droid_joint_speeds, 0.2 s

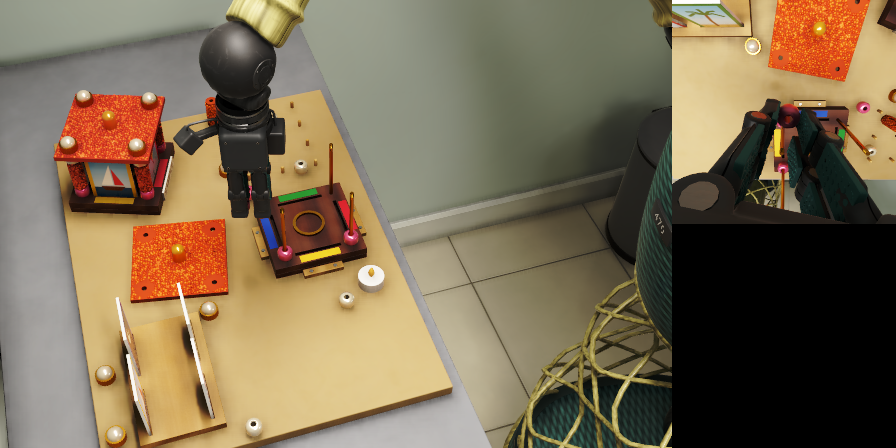R joints 140 21 31 107 -45 -52 51, 713 -124 180, 0 1 -100, -10 -99 -1, 20. Torso joints 596. Camera 691 693 1077, -7 -64 -76, -99 11 0

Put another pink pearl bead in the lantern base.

[0.28, 0.40, -0.25, 0.25, -0.14, -0.08, -0.20, 0.90, -0.004]
